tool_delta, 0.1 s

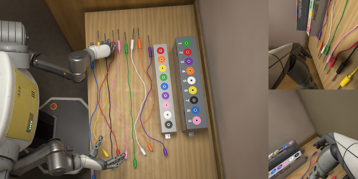R -104 1247 59, 56 50 66, 76 0 -65, 104, tips 9 -10 133, 25 112 135, 7 113 135, -11 113 131. L -158 1336 564, -5 70 72, -100 0 -7, 73, tips 9 10 133, 17 -111 135, 6 -47 80, -11 -44 71. Base. Camera 1460, -1 97 24, 100 1 0

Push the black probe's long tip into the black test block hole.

R500500500500500500500i500500500m500500500r500500500 L502500502500500500499t501497501i500501500r500500500 B500500500
